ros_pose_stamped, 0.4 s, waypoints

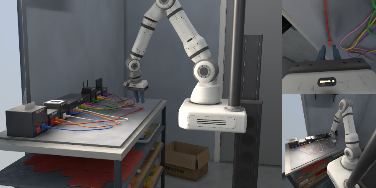R 421 -119 65, -11 -33 -94, 95 -31 0, 23. Base. Camera -19 1758 434, 22 -96 -17, -97 -23 0
pose: {position: {x: 0.4210, y: -0.1190, z: 0.0645}, orientation: {x: 0.797, y: 0.578, z: -0.140, w: 0.102}}
gripper: {position: 0.0228}
base: {forward: 0.0000, left: 0.0000, turn_left: 0.000}

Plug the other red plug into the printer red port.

pose: {position: {x: 0.4214, y: -0.1296, z: 0.0229}, orientation: {x: 0.795, y: 0.582, z: -0.140, w: 0.103}}
